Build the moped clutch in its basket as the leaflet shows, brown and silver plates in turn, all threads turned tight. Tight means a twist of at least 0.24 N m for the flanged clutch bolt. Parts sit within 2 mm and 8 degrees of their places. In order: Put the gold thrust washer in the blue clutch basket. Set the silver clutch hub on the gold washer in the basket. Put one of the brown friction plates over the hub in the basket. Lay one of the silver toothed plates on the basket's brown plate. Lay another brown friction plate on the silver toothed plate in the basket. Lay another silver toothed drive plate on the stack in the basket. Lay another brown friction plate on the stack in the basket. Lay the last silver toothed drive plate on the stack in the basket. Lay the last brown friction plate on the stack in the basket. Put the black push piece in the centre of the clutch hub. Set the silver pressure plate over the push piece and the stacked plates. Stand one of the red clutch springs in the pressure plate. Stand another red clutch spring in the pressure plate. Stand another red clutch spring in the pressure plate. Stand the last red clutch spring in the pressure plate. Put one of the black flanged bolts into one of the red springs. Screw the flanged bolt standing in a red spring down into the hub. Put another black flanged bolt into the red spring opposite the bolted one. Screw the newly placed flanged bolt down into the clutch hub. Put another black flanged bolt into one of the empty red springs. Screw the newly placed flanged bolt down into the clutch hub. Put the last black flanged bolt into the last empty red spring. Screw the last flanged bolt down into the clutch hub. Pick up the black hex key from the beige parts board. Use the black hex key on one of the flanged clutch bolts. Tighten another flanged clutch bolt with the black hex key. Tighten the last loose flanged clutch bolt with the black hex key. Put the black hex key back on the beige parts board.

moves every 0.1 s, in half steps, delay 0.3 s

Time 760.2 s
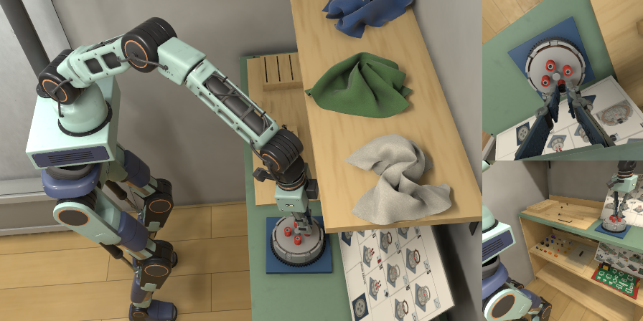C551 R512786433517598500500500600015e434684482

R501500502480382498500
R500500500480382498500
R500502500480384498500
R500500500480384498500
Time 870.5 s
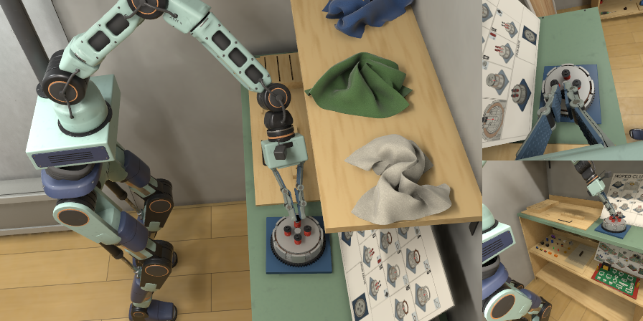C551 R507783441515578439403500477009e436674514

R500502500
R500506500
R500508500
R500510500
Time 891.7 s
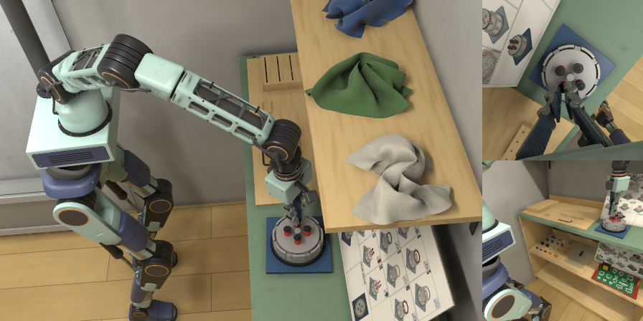C551 R507786439509600500435506425008e425684469

R500500500506550501500
R500502500508594502500
R501502502508616502500
R500502500510618501500
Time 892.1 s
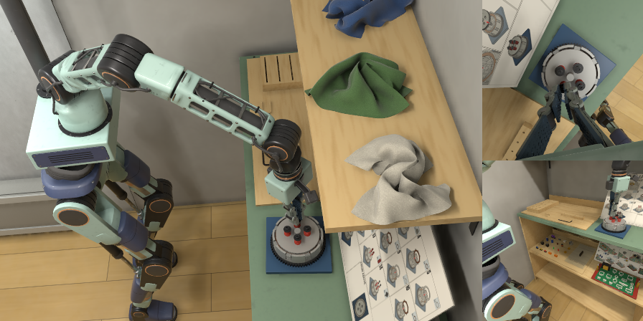C551 R507786439509600501430507429008e425684469

R500502500511618503500
R500502500511620503500
R500502500510618501500
R500502500510620501500
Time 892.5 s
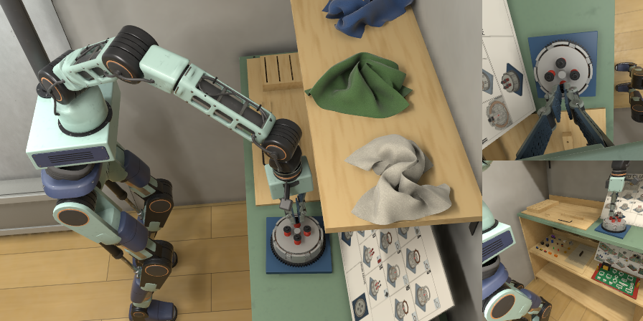C551 R507786439509600500401509507008e428682475

R500502500511618503500
R500502500511620503500e520502532
R498502501509618504500
R498502501509618504500
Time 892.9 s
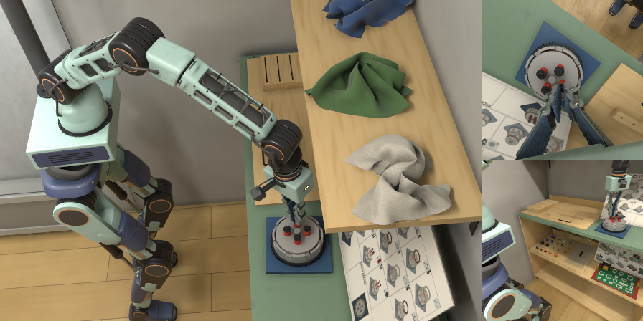C551 R507786439509600501444505583008e431682480

R498502501511620503500
R498502501511620503500
R498502501511618503500
R498502501511618503500
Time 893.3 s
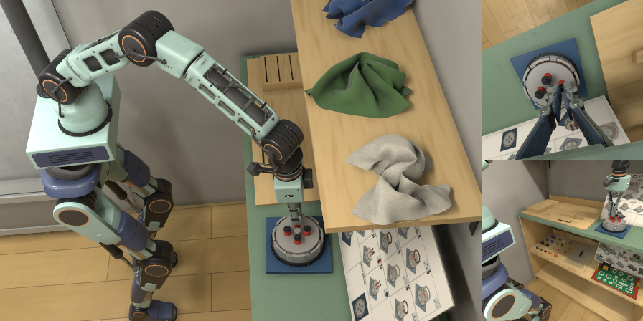C551 R507786439509600500529497596008e435682487

R498502501511618503500
R498502501511618503500
R499502503510618501500
R501502502510618501500
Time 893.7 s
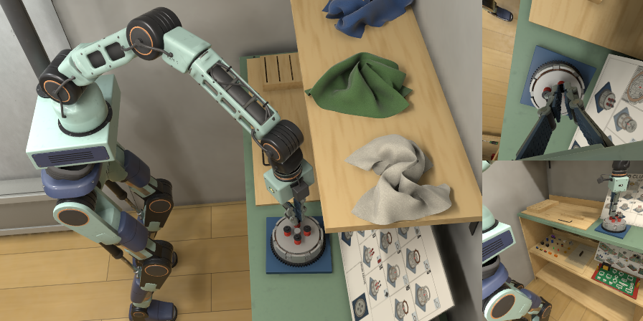C551 R507786439509600500593492536008e438684492

R501502502511618503500
R501502502511618503500
R500502500510620501500
R500502500510618501500
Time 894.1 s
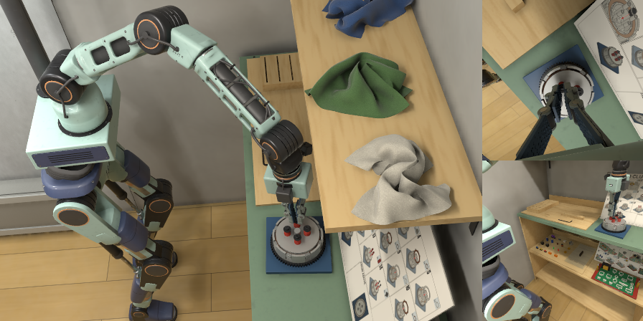C551 R507786439509600500587492451008e441686496

R500502500511620503500
R500502500509618504500
R500502500509618504500e515522524
R500502500510610501500
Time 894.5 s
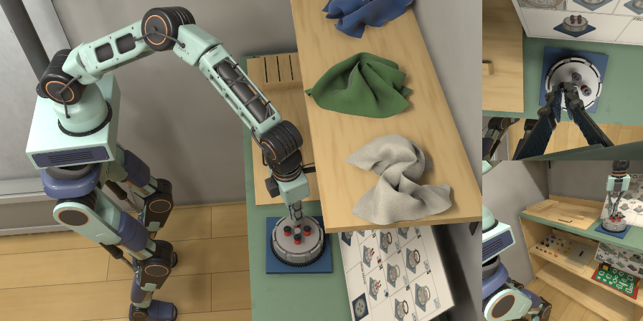C551 R507786439509600501515499401008e444689501

R500502500506568501500
R500502500503524501500
hold
hold
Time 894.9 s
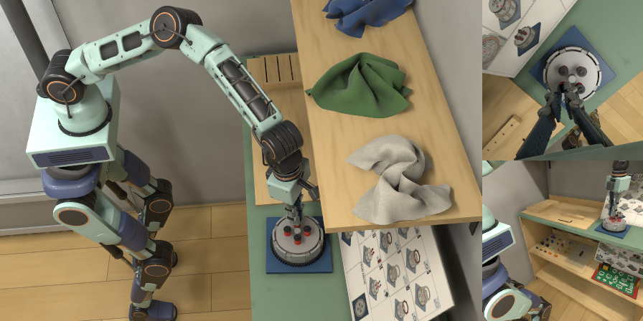C551 R507786439509600500438506422008e447692505

R500502500500500500510
R500502500500500500507
hold
hold
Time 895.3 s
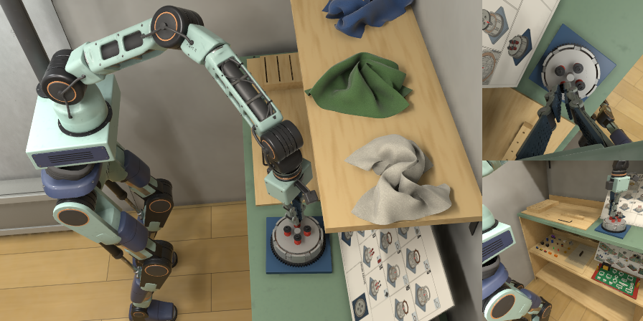C551 R507786439509600500435506425008e447692505

R500498500498472501500
R500496500494426499500
R502496499492394498500
R499498498490382499500
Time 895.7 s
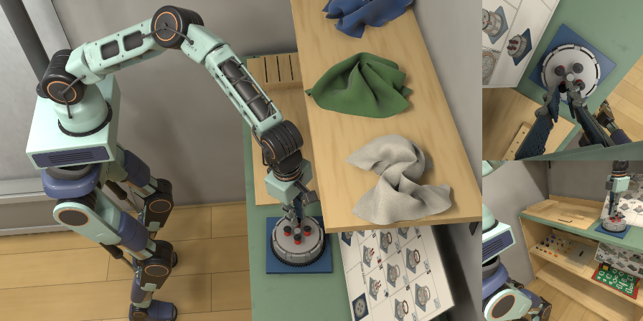C551 R507786440509600500436506423015e447692504

R500498500490380499500
R500500500491382496500e489488483
R500500500491382496500
R500500500490380499500
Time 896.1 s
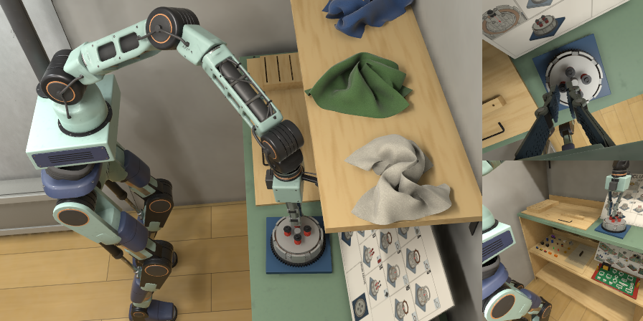C551 R507786439508600500509500400015e444688500

R500500500490380499500
R500500500490382499500
R500500500489380497500
R500500500492382498500
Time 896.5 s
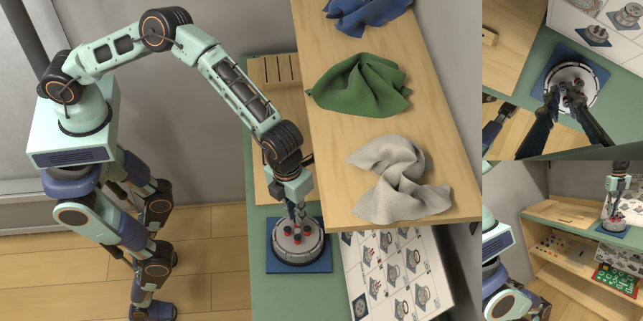C551 R507786439508600500583493445015e441686496

R500500500492382498500
R500500500490382499500
R500500500490382499500
R500500500492382498500
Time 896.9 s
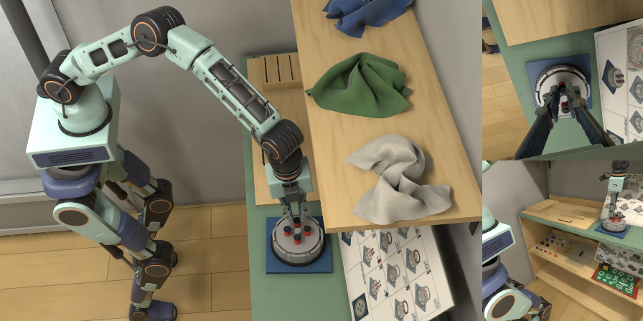C551 R507786439509600501595492531015e438683491

R500500500492382498500
R500500500489382497500
R500500500489382497500
R500500500490382499500
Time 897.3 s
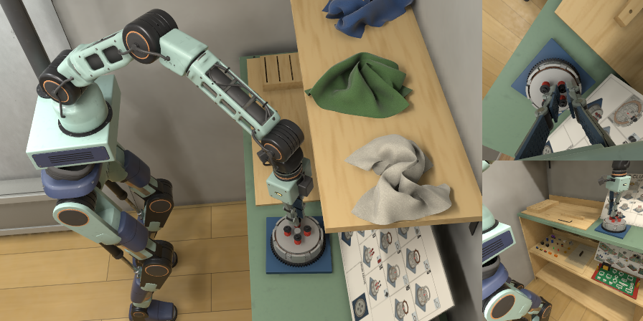C551 R507786439508600501534496594015e434682485

R500500500490382499500
R500500500492380498500
R500500500492380498500
R500500500490382499500
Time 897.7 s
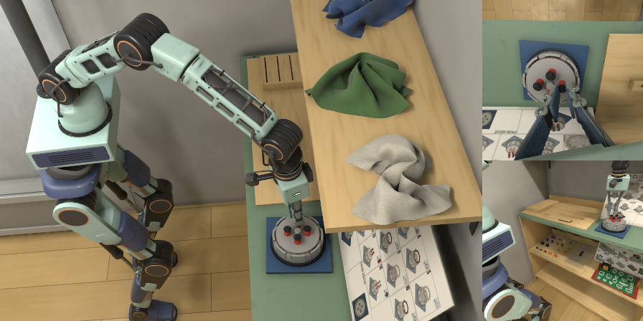C551 R507786439509600500449504586015e431682480

R500500500490382499500
R500500500492382498500e487502480
R499500498491382496500
R500500500489382497500
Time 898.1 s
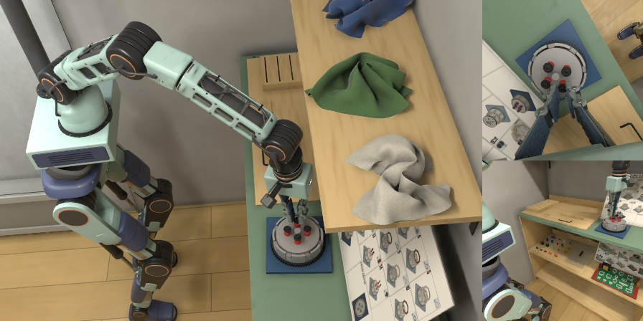C551 R507786439508600500401508513015e428683474

R500500500492410498500
R500500500497456499500
R500502500
hold
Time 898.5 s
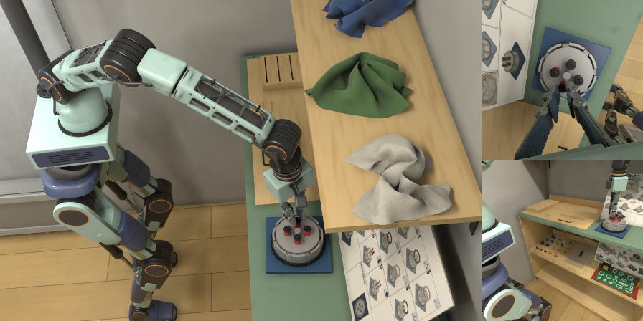C551 R507786439509600500427507432015e425683470

hold
hold
R501502502500500500485
R501504502
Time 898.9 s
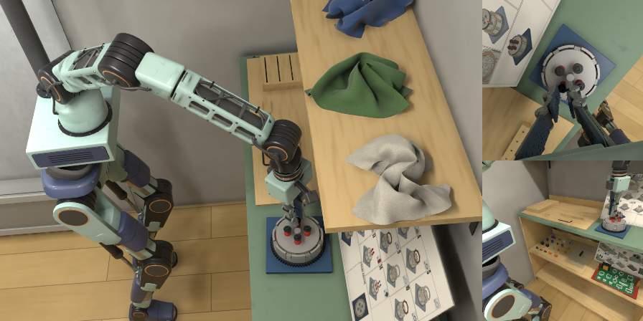C551 R507786439509600501435506425015e425684469

hold
hold
hold
hold
R500502500500510500500
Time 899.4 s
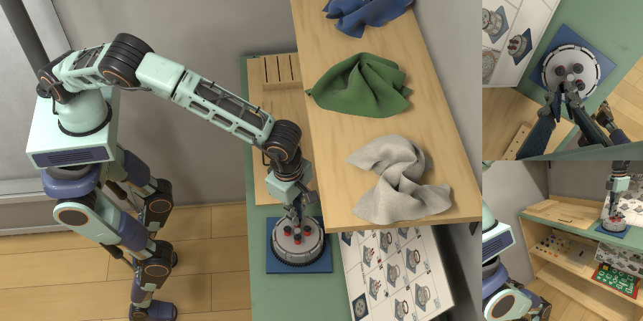C551 R507786439509600500435506424008e425684469

R500502500504550500500
R500502500508594502500
R500502500511614503500
R500502500511620503500
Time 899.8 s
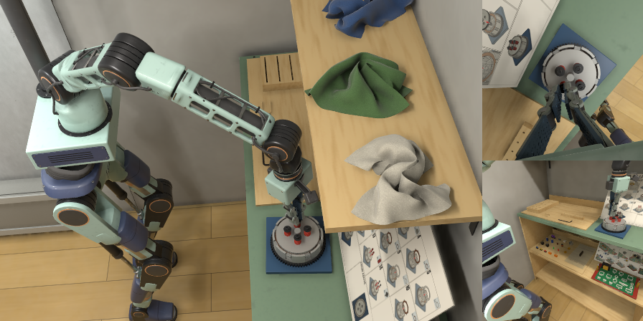C551 R507786439509600500429506430008e426683470

R500502500510620501500
R498502501510620501500
R498502501511618503500
R500502500511618503500
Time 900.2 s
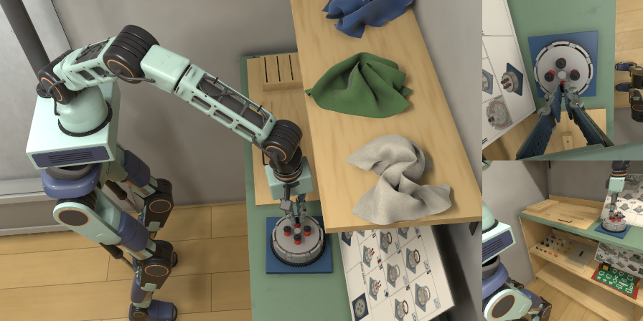C551 R507786439509600500401509507008e429682476

R500502500511618503500
R498502501511618503500
R498502501511618503500
R498502501511620503500
